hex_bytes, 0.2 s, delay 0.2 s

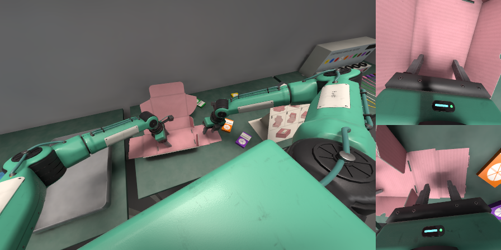R 123 640 458, -18 98 6, 94 16 30, 46. L -116 667 418, 33 94 8, 24 0 -97, 75. Base. Head -29 52. Camera 684, 0 78 62, 100 0 0

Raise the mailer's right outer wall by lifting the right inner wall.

81381C8067E97EA80829B800800800800800800502800800800800800
